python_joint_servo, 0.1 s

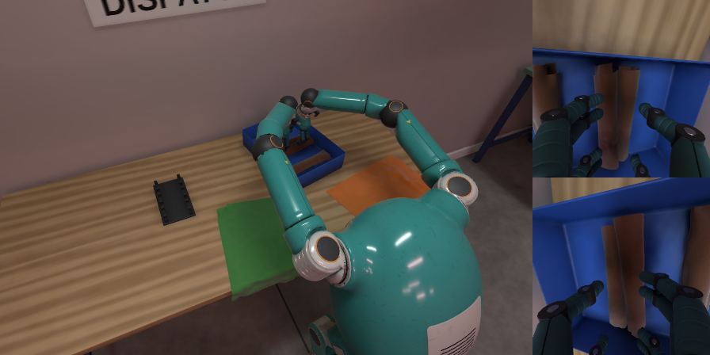R joints 124 38 -94 58 99 -71 -141, 692 -69 86, 29 3 -96, -95 -13 -29, 48, tips 0 -33 145, 12 33 147, -12 32 146. L joints 130 30 -106 55 -72 70 58, 679 33 88, 28 3 -96, 95 14 28, 48, tips 0 33 145, 12 -32 147, -12 -32 147. Torso joints 409. Base. Camera -237 540 977, 62 -31 -72, -44 -90 1
right.servo_j([2.159, 0.658, -1.642, 1.014, 1.736, -1.245, -2.465])
right.gripper.move(0.048)
right.move_thumb(0.000, -0.033, 0.145)
right.move_index(0.012, 0.033, 0.147)
right.move_middle(-0.012, 0.032, 0.146)
left.servo_j([2.276, 0.532, -1.847, 0.963, -1.255, 1.217, 1.006])
left.gripper.move(0.048)
left.move_thumb(0.000, 0.033, 0.145)
left.move_index(0.012, -0.032, 0.147)
left.move_middle(-0.012, -0.032, 0.147)
torso.move(0.409)
base.move(0.000, 0.000, 0.000)

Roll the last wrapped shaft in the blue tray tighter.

right.servo_j([2.179, 0.719, -1.654, 1.127, 1.747, -1.261, -2.419])
right.move_thumb(0.000, -0.034, 0.145)
right.move_index(0.012, 0.032, 0.147)
right.move_middle(-0.012, 0.033, 0.147)
left.servo_j([2.302, 0.552, -1.844, 1.047, -1.246, 1.233, 1.061])
left.move_thumb(0.000, 0.034, 0.145)
